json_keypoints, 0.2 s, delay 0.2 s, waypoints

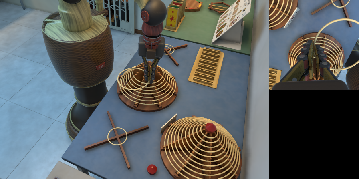R 574 4 242, 1 -1 -100, -73 -68 0, 3. Base. Camera 987 -455 825, -50 46 -73, 67 74 0
{"arm": {"points": [572.8, 5.3, 361.6, 582.7, 12.1, 241.6, 565.5, -3.9, 241.6]}, "base": [0.0, 0.0, 0.000]}

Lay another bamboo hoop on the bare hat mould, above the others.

{"arm": {"points": [532.0, 102.9, 362.9, 539.6, 109.3, 242.9, 525.3, 95.3, 242.9]}}
